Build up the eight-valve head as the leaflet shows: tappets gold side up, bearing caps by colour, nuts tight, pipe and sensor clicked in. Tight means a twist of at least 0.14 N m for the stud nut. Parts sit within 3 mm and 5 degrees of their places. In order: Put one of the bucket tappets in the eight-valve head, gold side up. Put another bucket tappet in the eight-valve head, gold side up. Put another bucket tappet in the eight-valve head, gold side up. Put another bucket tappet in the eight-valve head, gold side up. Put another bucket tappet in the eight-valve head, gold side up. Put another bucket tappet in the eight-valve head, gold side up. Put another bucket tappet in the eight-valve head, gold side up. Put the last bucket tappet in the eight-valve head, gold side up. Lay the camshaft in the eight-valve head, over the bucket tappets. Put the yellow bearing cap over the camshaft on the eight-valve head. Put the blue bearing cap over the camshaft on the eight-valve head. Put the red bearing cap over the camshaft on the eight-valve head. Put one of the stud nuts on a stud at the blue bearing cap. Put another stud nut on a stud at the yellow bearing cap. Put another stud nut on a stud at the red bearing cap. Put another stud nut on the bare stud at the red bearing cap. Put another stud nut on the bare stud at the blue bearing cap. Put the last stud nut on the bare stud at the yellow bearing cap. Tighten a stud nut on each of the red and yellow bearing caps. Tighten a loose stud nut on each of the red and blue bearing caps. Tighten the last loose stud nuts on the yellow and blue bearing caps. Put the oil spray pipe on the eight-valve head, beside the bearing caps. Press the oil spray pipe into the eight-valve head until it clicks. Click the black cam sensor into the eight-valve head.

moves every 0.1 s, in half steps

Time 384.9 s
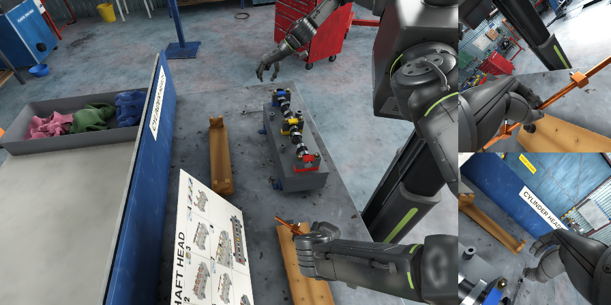C548 R527636467483598499402483492028t512519605i520560605m505560605r492534556l482533550e611578519 L547668313504600504446506416005t513472605i520454606m505453605r492465548l482465543e569569268

L435466522499424502500
L438468521497424501500
L443472520496424499500
L446474519494426498500
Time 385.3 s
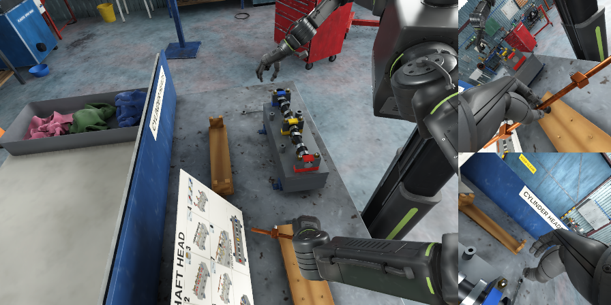C548 R527636467483598499402483492028t512519605i520560605m505560605r492534556l482533550e611578519 L537663316502600504485504401005t513472605i520454606m505453605r491464547l482465543e573567268

L449476519494426498500
L452478518492426497500
L453482517491424496500
L456484516489424495500
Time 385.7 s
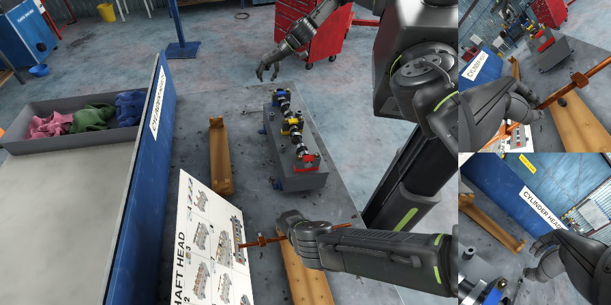C548 R527636467483598499402483492028t512519605i520560605m505560605r492534556l482533550e611578519 L529660318503600501522500402005t513472605i520454606m505453605r491464547l482465543e574563268

L458484515489426495500e459456514
L463484519492436494500e456462516
L470486523493444496500e473486508
L473488523494448494500e494514498
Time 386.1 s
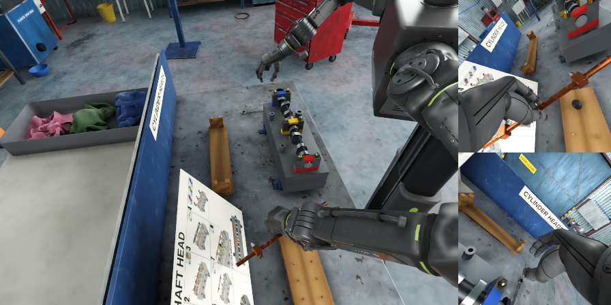C548 R527636467483598499402483492028t512519605i520560605m505560605r492534556l482533550e611578519 L522658321508600495560491420005t513471605i520454606m505453605r491464547l482465543e568558270

L472486524491444492500
L466486525488436489500
L464484536484432484500
L465484549481432478500
